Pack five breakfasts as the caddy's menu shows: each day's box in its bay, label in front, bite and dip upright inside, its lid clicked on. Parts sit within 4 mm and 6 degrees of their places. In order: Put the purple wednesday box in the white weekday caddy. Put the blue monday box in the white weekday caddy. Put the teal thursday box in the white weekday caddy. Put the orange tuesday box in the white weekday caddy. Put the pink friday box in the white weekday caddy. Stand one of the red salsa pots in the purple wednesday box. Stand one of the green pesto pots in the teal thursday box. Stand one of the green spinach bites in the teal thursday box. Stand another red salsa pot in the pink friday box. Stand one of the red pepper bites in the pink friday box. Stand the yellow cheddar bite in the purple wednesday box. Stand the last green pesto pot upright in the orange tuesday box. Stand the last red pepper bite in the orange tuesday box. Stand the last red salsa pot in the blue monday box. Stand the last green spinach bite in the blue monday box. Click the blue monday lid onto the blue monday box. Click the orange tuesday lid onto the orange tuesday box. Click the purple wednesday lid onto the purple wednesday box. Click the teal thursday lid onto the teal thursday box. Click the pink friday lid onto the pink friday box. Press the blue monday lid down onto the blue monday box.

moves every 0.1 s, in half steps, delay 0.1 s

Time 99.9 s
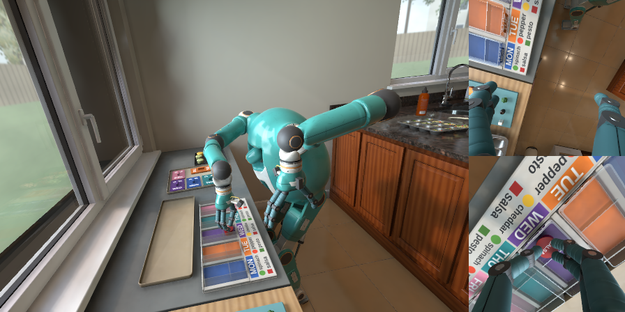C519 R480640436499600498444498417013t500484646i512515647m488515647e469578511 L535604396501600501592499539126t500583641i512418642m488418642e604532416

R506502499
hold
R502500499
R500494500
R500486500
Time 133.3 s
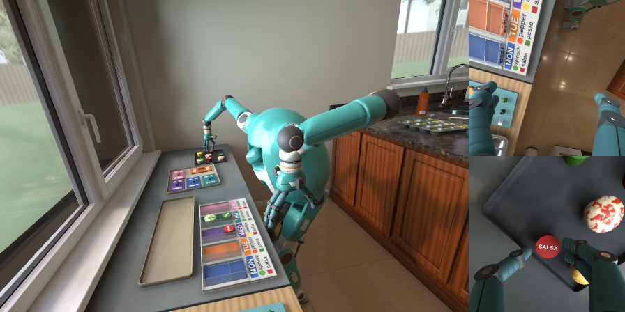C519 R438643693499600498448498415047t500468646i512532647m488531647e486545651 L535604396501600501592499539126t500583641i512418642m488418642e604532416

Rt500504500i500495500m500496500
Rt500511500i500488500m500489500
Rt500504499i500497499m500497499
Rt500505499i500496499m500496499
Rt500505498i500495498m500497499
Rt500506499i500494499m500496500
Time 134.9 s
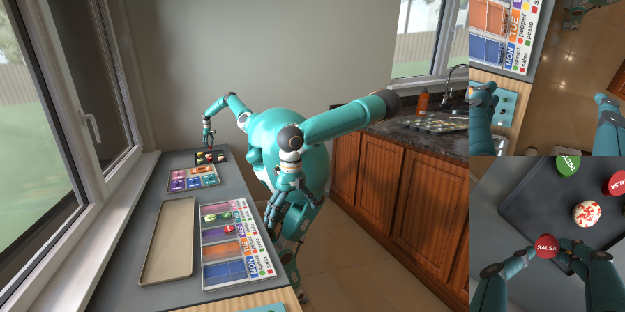C519 R438629688499600498448498415033t500474646i512526647m488523646e494538650 L534604396501600500592499539126t500583641i512418642m488418642e604532416

R503476387
R504494374
R503504368499502498500
R505506367
R505506367
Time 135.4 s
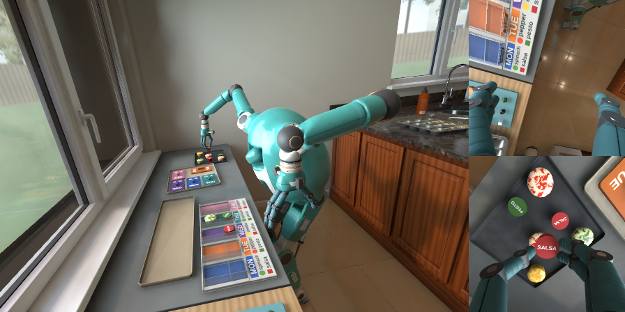C519 R438627654499600499447498415033t500474646i512526647m488523646e501527647 L535604396501600500592499539126t500583641i512418642m488418642e604532416

R505504367e496494495
R505506367e487502499
R503506368e474510500
R504506369500502500500
R506506369
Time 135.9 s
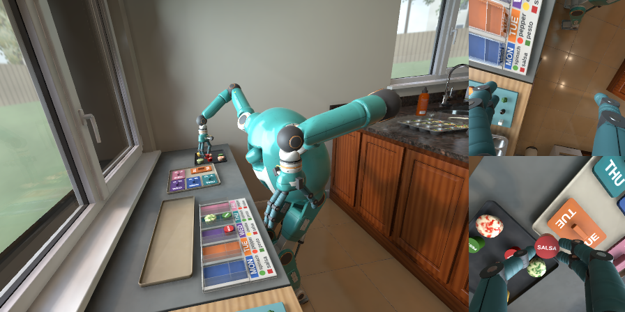C519 R438628618498600499447498415033t500474646i512526647m488523646e496528646 L535604396501600501592499539126t500583641i512418642m488418642e604532416

R506506369
R506506370499502498500
R509504371
R513504370498502501500
R519504369
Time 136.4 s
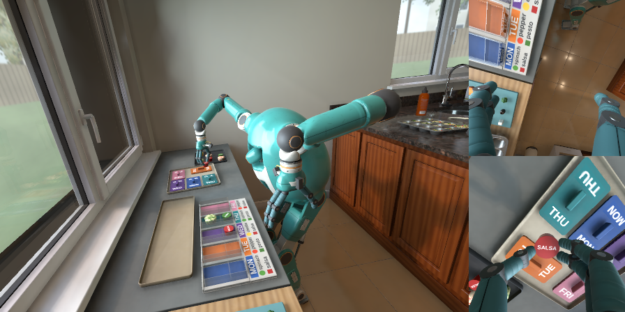C519 R440629581499600498446498416033t500474646i512526647m488523646e473549646 L534604396501600501592499539126t500583641i512418642m488418642e604532416

R523502370e388612440
R529502372500502500500e390600415 Le503502501
R533502372500502500500
R540504373499502498500
R540496373
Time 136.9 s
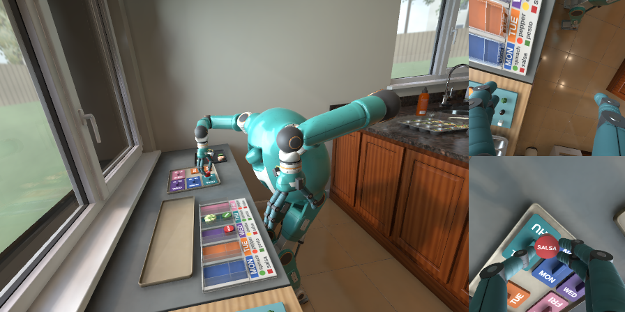C519 R448630545499600498445498417033t500474646i512526647m488523646e445576621 L534604396501600500592499539126t500583641i512418642m488418642e604532416

R546502375
R550502375
R550500375e468504352
R550500375497502499500e483486357
R548498376e498492361
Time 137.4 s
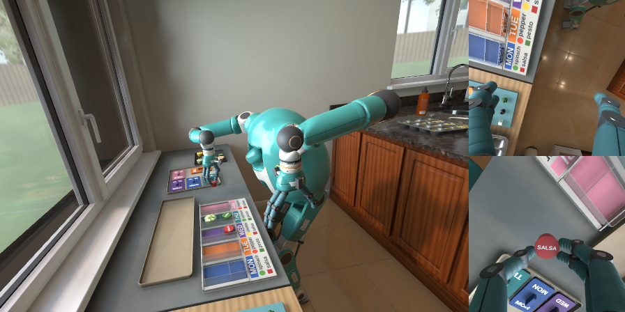C519 R461630511499600499444498417033t500474646i512526647m488523646e433582580 L534604396501600500592499539126t500583641i512418642m488418642e604532416

R547500379
R543502394i500496499m500498499
R534504413
R522508445
R512510473m500499500
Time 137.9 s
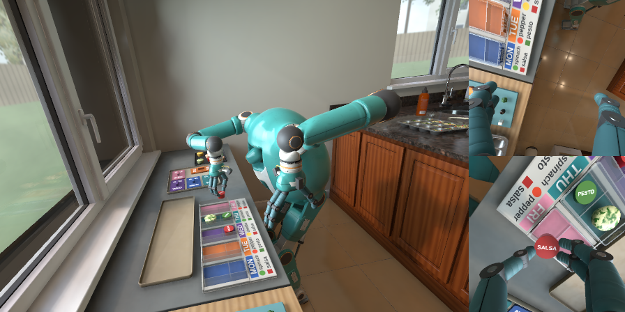C519 R471631485499600498444498417033t500474646i512526647m488522646e438583552 L535604396501600501592499539126t500583641i512418642m488418642e604532416

R506506489t500503499i500496500
R502504495
hold
hold
hold
hold
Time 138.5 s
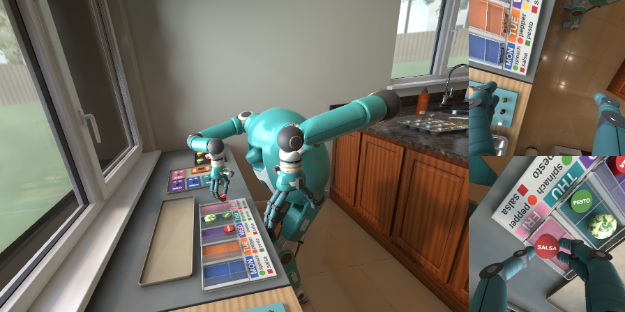C519 R472632483499600498444497417033t500474646i512526647m488523646e438583551 L534604396501600501592499539126t500583641i512418642m488418642e604532416

hold
R499512498
R498524496502500499500
R500530496
R500530496
R499526498
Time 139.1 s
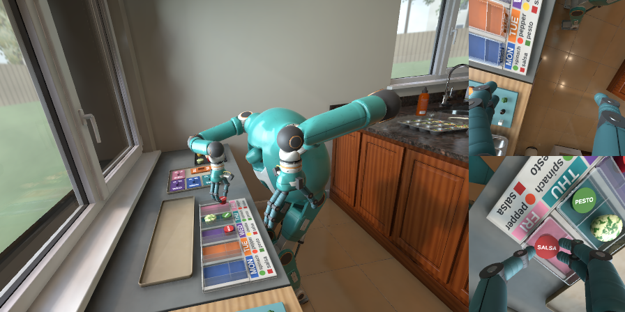C519 R472637483499600499444498417033t500474646i512526647m488523646e439587550 L534604396501600501592499539126t500583641i512418642m488418642e604532416

R500520500
hold
R500504500
hold
hold
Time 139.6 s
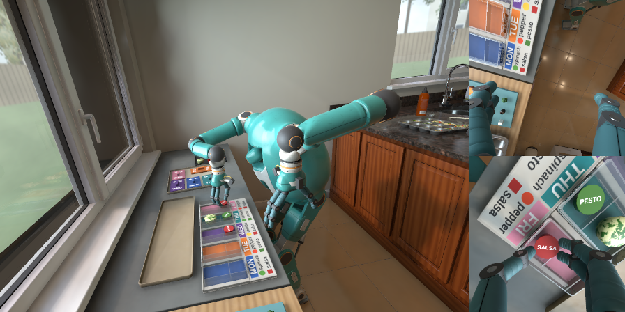C519 R472641483499600498444498417033t500474646i512526647m488523646e440588551 L535604396501600501592499539126t500583641i512418642m488418642e604532416

Rt500503499i500497499
Rt500501500i500499500m500499500
Rt500499500i500501500m500501500
Rt500498500i500502500m500502500
hold
Rt500499500
Rm500501500
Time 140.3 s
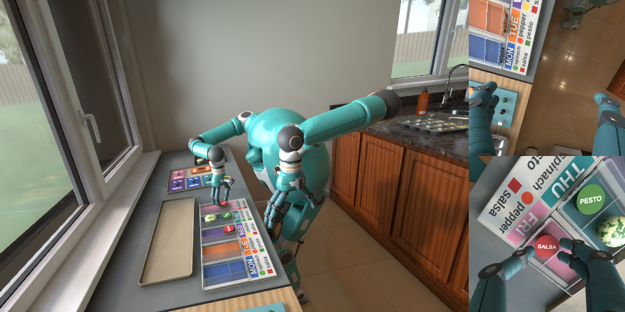C519 R472641483499600498444498417037t500472646i512528647m488524646e440588551 L534604396501600501592499539126t500583641i512418642m488418642e604532416

hold
Rm500502500
Ri500499499
hold
R500498500
R500486500
R500470500
R500444504
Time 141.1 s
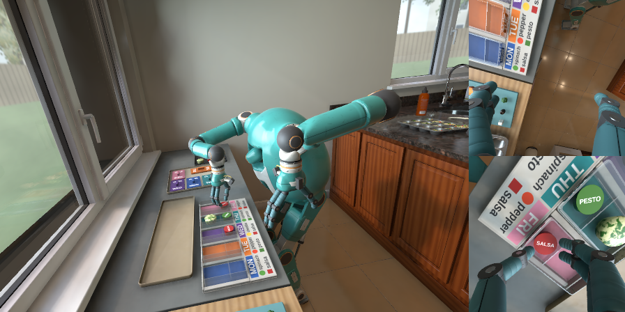C519 R472639482499600498444498417038t500472646i512527646m488526646e439586550 L534604396501600501592499539126t500583641i512418642m488418642e604532416

R496426515500498500500t500496500i500504500m500505500
R480440550500488500500t500490500i500510500m500511500e476452545
R463468590500480500500e467448593
R454492614500474500500e471468624
R452506624500472500500
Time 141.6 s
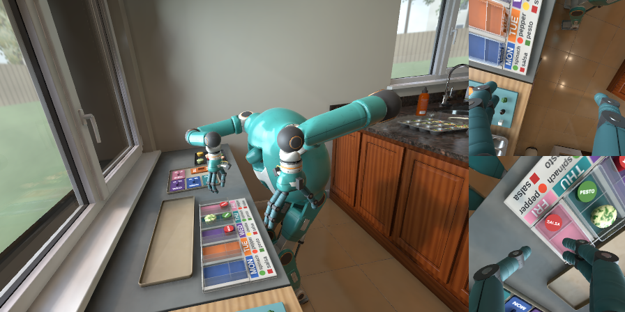C519 R466625496499600498453497412055t500464646i512535646m488535646e433575568 L535604396500600501592499539126t500583641i512418642m488418642e604532416

R451512627502472499500
R450514625503472501500
R450514625503472501500
R453512626500472500500
R455510627500470500500
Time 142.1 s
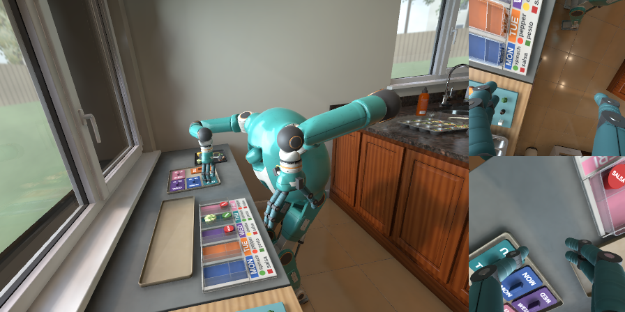C519 R453628531499600498478497402058t500462646i512536646m488537646e439573610 L534604396500600501592499539126t500583641i512418642m488418642e604532416

R459510630503470501500
R463510630503472501500
R468508630502472499500
R473506632500470500500
R477504632500470500500
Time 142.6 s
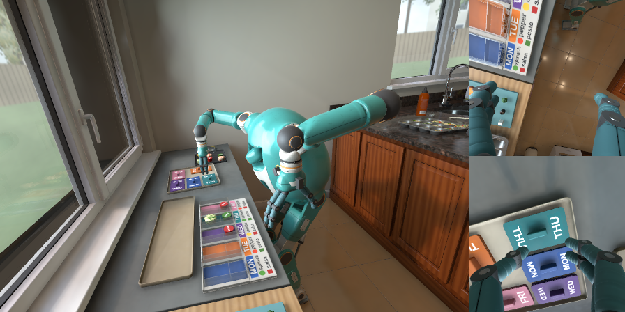C519 R443631567500600498505497400058t500462646i512536646m488537646e465556642 L534604396500600501592499539126t500583641i512418642m488418642e604532416

R483502634502470499500
R487502635500470500500
R491502633501470502500
R493500634501470502500e575442502
R493500634500470500500e564460500
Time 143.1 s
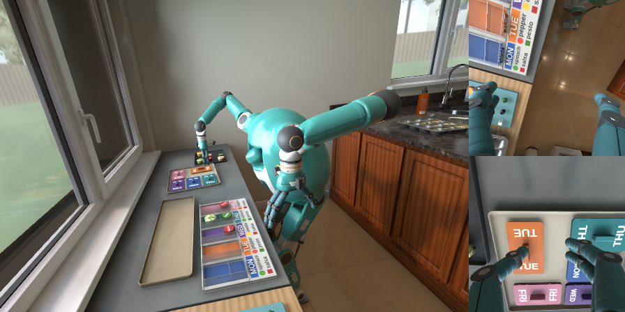C519 R440632604501600498532498405058t500462646i512536646m488537646e490534648 L535604396500600501592499539126t500583641i512418642m488418642e604532416

R493500634500470500500e550472500
R496500635500470500500
R495500633501470502500
R495502633501470502500
R494500631502470499500
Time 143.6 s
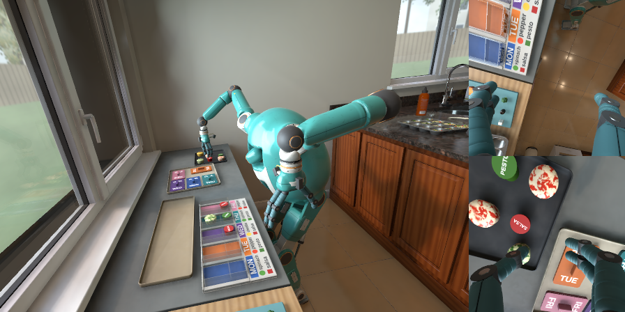C519 R439632642501600497556497417058t500462646i512536646m488537646e500531648 L535604396500600501592499539126t500583641i512418642m488418642e604532416

R494500616502474499500
R496500596501478502500e499522512
R498500564501486502500
R498500536503492501500
R499502518502496499500
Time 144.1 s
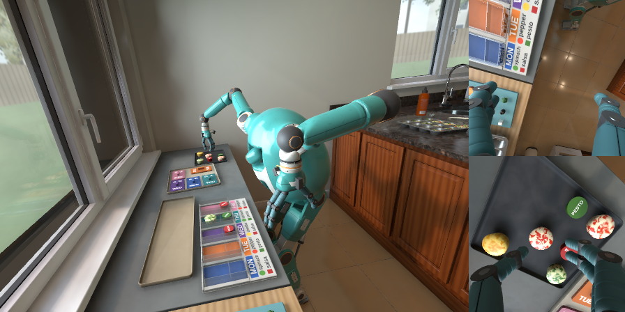C519 R438632668501600498571498429058t500462646i512536646m488537646e499535650 L535604396500600501592499539126t500583641i512418642m488418642e604532416

R499500507500498500500
R499500503
hold
hold
hold
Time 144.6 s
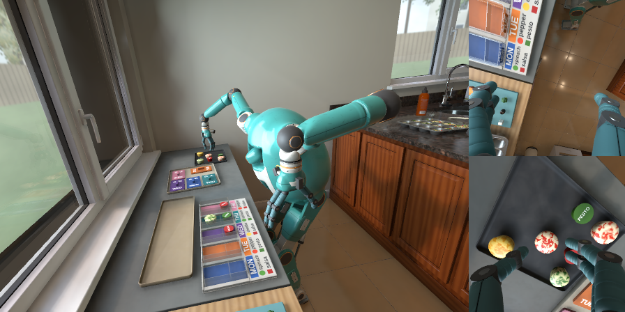C519 R438632669501600498572498430058t500462646i512536646m488537646e499535650 L534604396501600501592499539126t500583641i512418642m488418642e604532416

hold
R500508500
R500518500500498500500
R498530501
R498538501
R498536501
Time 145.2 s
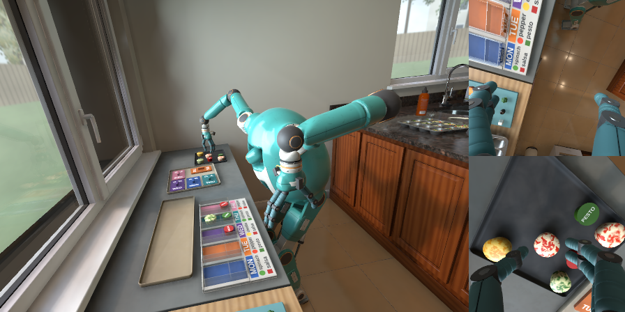C519 R438638669502600498573498431058t500462646i512536646m488537646e496537651 L534604396501600501592499539126t500583641i512418642m488418642e604532416

R498530501
R500524500
R499518498
R499510498
hold
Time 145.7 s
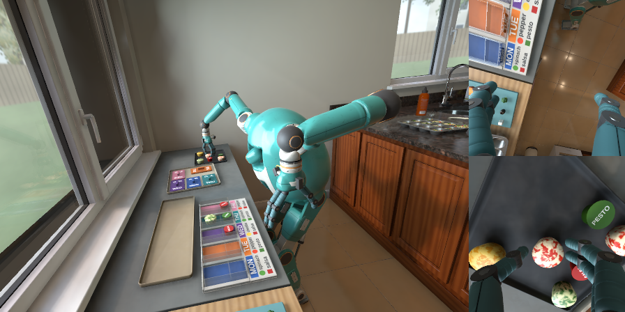C519 R438644669501600498573498431058t500462646i512536646m488537646e493539651 L534604396501600501592499539126t500583641i512418642m488418642e604532416

hold
Rt500504500i500496500m500496500
Rt500505500i500495500m500490500
Rt500505500
Rt500505500i500495500m500495500
Rt500501500i500495500m500501500
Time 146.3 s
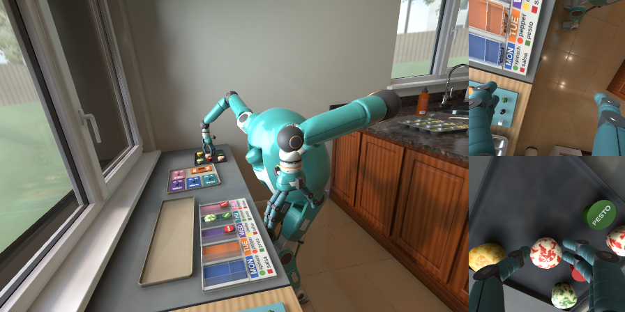C519 R438644669501600498573498431048t500466646i512532646m488531647e493539651 L535604396501600501592499539126t500583641i512418642m488418642e604532416

Ri500495500
Rt500503499i500499500m500497500
Rt500505499i500499500m500494500
Rt500505499
Rt500505499m500494499
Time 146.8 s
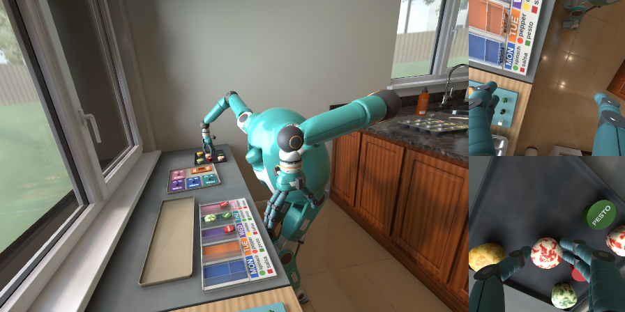C519 R438644669501600498573498431045t500468645i512528646m488531647e493539651 L535604396501600501592499539126t500583641i512418642m488418642e604532416

Rt500505499i500499500
hold
hold
R500488500m500494499
R500472500
R501446502502500499500
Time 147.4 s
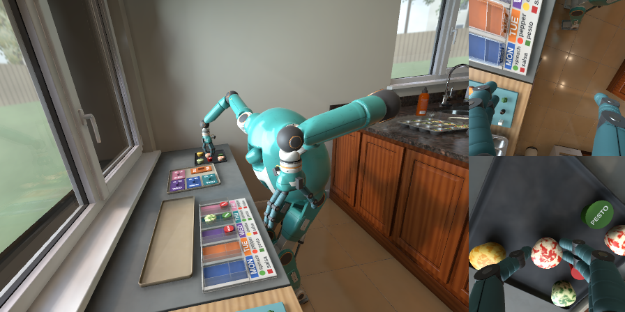C519 R438641669501600498573498431044t500468645i512527646m488531647e494538651 L534604396501600501592499539126t500583641i512418642m488418642e604532416

R502428495
R502432464499498498500
R504448429499496498500
R507472401500494500500
R509492382500492500500
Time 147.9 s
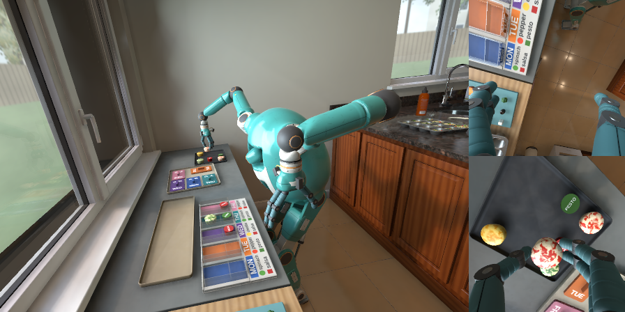C519 R438626656502600499574498433044t500468645i512527646m488531647e502531649 L534604396501600501592499539126t500583641i512418642m488418642e604532416

R508502374500492500500
R508504374499494498500
R510506373499494498500
R510508373500494500500e467518506
R508508374500494500500e455530507
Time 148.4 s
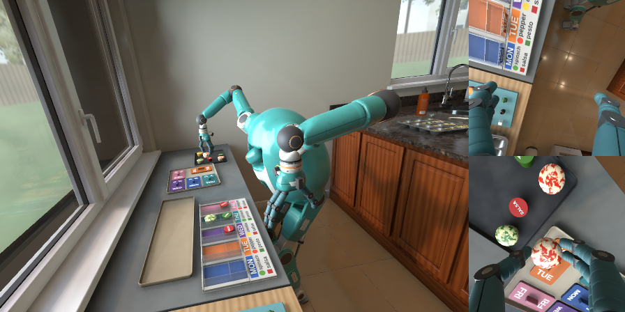C519 R440627620502600500579498438044t500468645i512527646m488531647e498531648 L535604396501600501592499539126t500583641i512418642m488418642e604532416

R508506374498492501500
R508506374497492499500
R508504374499494498500
R510506373500494500500
R512504373498494501500
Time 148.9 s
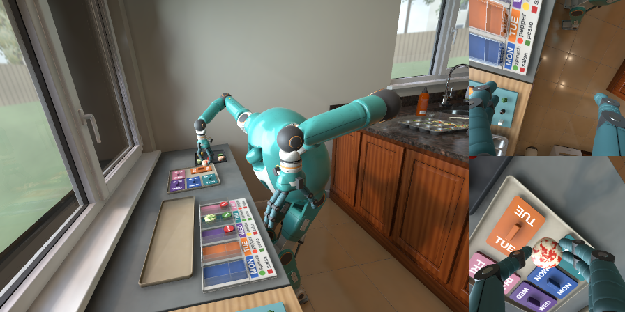C519 R442629585502600500583498444044t500468645i512527646m488531647e476546647 L535604396501600501592499539126t500583641i512418642m488418642e604532416

R513502374498494501500
R513502374500494500500e389580431
R514504374499494498500e394572407
R516502373499494498500
R519500374498494501500
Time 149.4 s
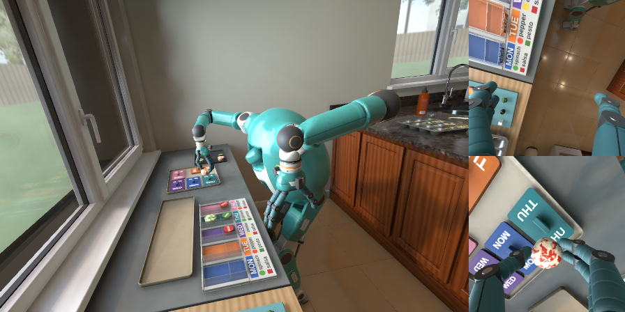C519 R446629550502600499586498449044t500468645i512527646m488531647e447567625 L534604396500600500592499539126t500583641i512418642m488418642e604532416

R521502373498492501500
R521500373498492501500
R521500373499492498500
R521500373499494498500e473514363
R523500374498494501500
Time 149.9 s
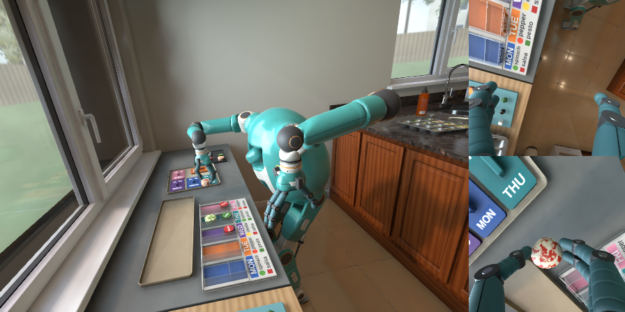C519 R451630515503600500589497455044t500468645i512527646m488531647e433576588 L534604396501600500592499539126t500583641i512418642m488418642e604532415

R521500375498492501500
R520500377497492499500
R519502393499494498500
R515506415498496501500
R510512448498498501500
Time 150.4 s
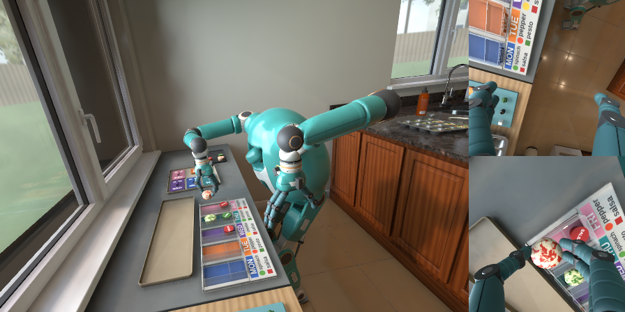C519 R456631485503600500592497460044t500468645i512527646m488531647e436578557 L534604396501600500592499539126t500583641i512418642m488418642e604532416

R504514474498498501500
R500510491
hold
R499502498
hold
